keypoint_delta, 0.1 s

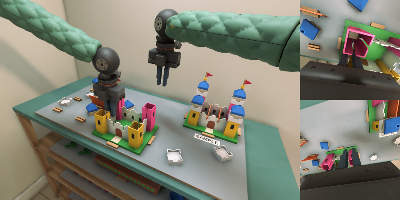R 60 247 566, 0 100 0, 90 0 -45, 13. L -138 363 509, 0 100 0, 90 0 -43, 15. Base. Camera 441, 2 51 86, 100 -5 0

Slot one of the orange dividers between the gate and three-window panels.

R500500500 L500490500 B500500500
